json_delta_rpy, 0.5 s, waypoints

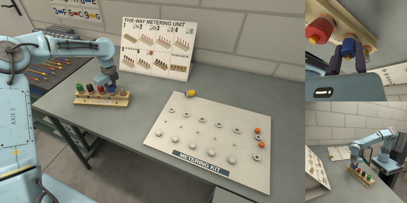R 611 153 77, 0 0 -100, 95 -32 0, 28. Base. Camera 118 -313 599, 63 33 -70, 42 -91 -5

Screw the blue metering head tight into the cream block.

{"arm": {"position": {"x": -11.9, "y": -9.3, "z": -0.2}, "rotation": {"roll": 0.1, "pitch": 0.1, "yaw": -63.6}, "grip": 0.28}, "base": {"forward": 0.0, "left": 0.1, "turn_left": 0.0}}
